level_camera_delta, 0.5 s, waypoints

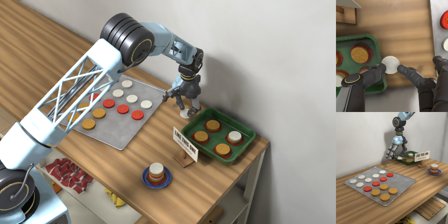R 89 1241 1275, -1 100 2, -65 -2 76, 26, tips 0 -26 176, 30 103 172, 0 23 178, -30 104 172. Base. Camera 2195, 1 70 71, 100 -1 0

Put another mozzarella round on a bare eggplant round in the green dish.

R618505375500500500485t500502500i500500500m500495499r500500500 B500500500
